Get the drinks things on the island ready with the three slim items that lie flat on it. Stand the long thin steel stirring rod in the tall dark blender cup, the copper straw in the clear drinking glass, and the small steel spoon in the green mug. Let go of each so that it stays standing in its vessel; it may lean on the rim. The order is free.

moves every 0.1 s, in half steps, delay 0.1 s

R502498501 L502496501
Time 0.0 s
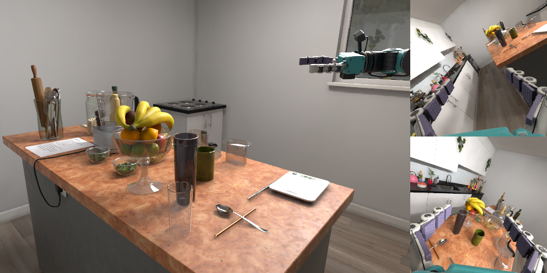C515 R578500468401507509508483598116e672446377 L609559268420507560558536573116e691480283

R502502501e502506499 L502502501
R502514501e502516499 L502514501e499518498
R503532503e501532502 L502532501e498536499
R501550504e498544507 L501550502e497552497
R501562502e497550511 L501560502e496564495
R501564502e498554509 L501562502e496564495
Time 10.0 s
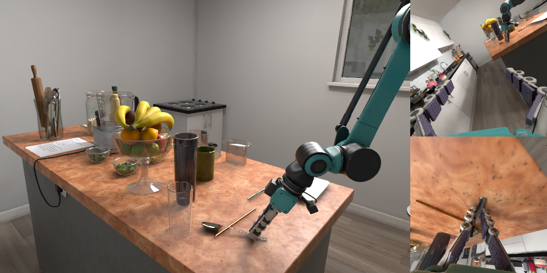C515 R538610413455588515469500405010e619476405 L609584268420507560558536573116e691505283

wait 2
R504484507498504501500
R507468515496506501500
R507448529490514503500
R505436544484522503500
R498428557478530504500
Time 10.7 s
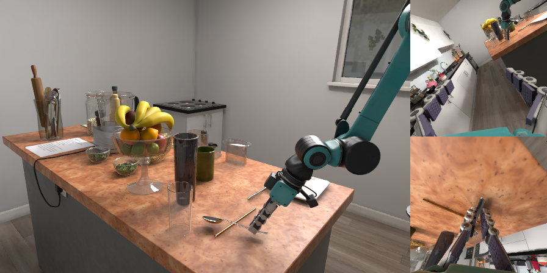C515 R539604416456589514463496407010e626473407 L609584268420507560558536573116e691505283

R493428567475534506500
R488428571473538506500
R486432571470540505500
R483432570470542505500
R483434570470542505500
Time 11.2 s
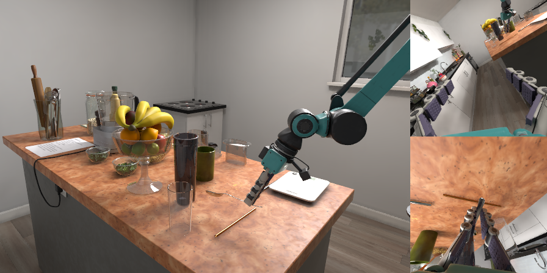C515 R536591430457590507441478422010e638468411 L609584268420507560558536573116e691505283

R481436568472542504500
R481438568472540504500
R479438569472540504500
R478438567472540504500
R477438568471542502500
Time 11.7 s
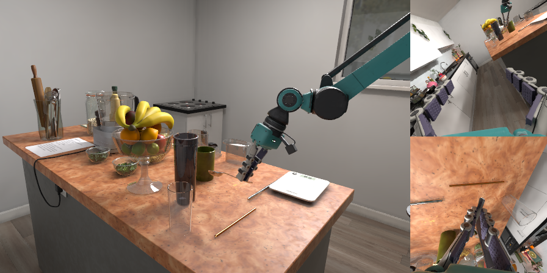C515 R532579443456590501423463448010e642468413 L609584268420507560558536573116e691505283

R476438566470542503500
R474438566470540503500
R474440566470540503500
R474440566471540502500
R473442564471540500500
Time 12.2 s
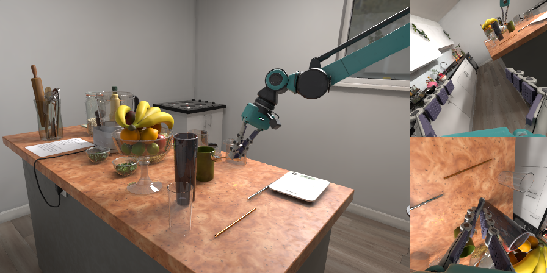C515 R526567457455589495413455480010e641468417 L609584268420507560558536573116e691505283

R472444565471540500500
R471444563469540501500
R469446564469542501500
R469446564469540501500
R468450562471540500500
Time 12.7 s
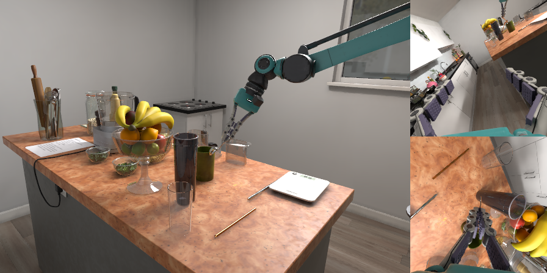C515 R520557469453588488412455515001e636471423 L609584268420507560558536573116e691505283

R467452562471540500500
R464454561470540499500
R464458561468540499500
R462460562468540499500
R462464562468540499500
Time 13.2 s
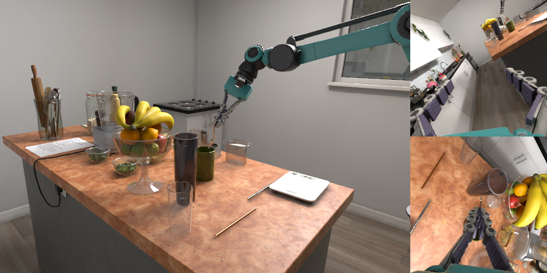C515 R512548482450585483420463548001e629475431 L609584268420507560558536573116e691505283

R460468560468540499500
R457472559468538499500
R455476558468538499500
R453482558468538499500
R450488557466538500500
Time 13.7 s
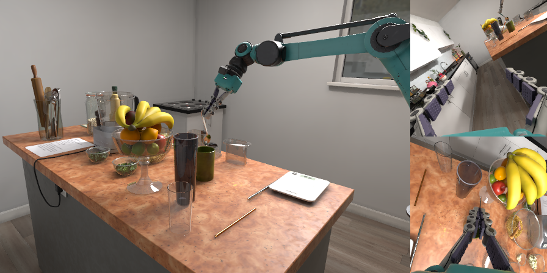C515 R503544494447582478436478574001e620484440 L609584268420507560558536573116e691505283

R450494555466538500500
R450498550470534499500
R454502543472530498500
R464504532479524498500
R473504523484518501500
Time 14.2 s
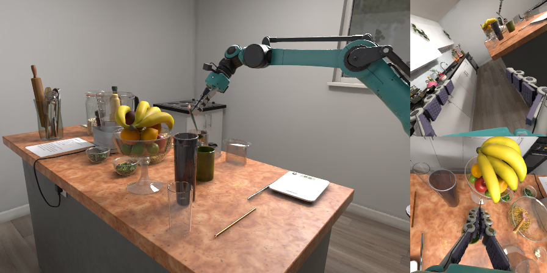C515 R492544503443578474455497589001e610497450 L609584268420507560558536573116e691505283

R485502513492512500500
R494498508496506501500
hold
hold
hold
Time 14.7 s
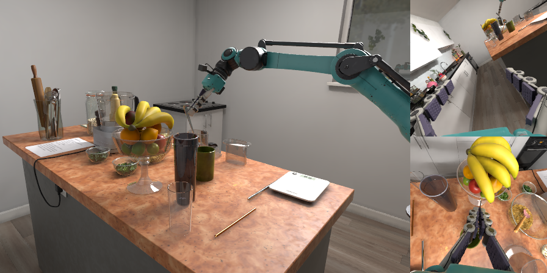C515 R490545505442577474459500591001e609500452 L609584268420507560558536573116e691505283

hold
R512498498502500499500
R520504498503500497500
R528518496506500492500
R530534497507500489500
R527554498509500487500
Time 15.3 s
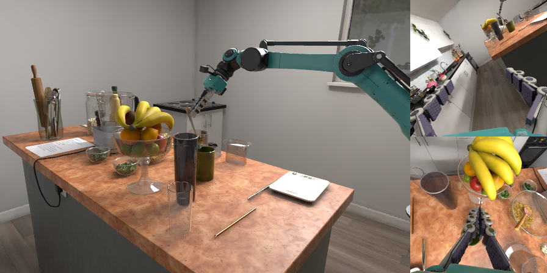C515 R493548505444579476459499591001e610497451 L609584268420507560558536573116e691505283

R523568501507500489500
R520578504506500492500
R521580506
R521580508
R520578511
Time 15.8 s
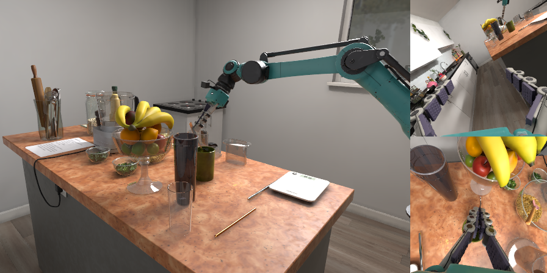C515 R497563506448583479459498591001e611496450 L609584268420507560558536573116e691505283

R517570509
R515558508
R512540505
R509524503
R507510502
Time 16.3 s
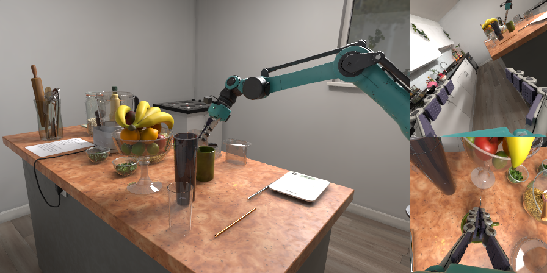C515 R499575507448583479459498591001e610498452 L609584268420507560558536573116e691505283

hold
hold
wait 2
R502496501500500500522
hold
hold
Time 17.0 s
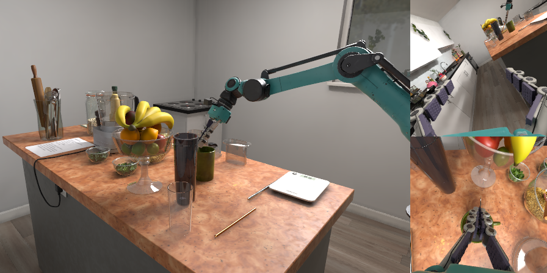C515 R499576507448583479459498591004e610499452 L609584268420507560558536573116e691505283

hold
R504496499
hold
R509488502
R516472506
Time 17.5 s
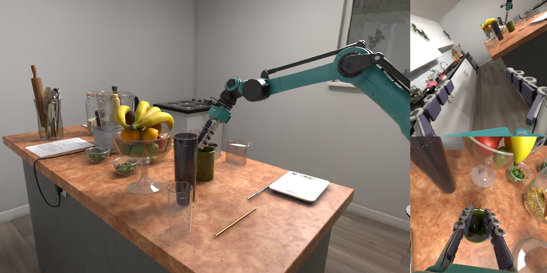C515 R499576507448583479459498591028e610498452 L609584268420507560558536573116e691505283

R526456509
R531444512
R528448510
R519464507
hold
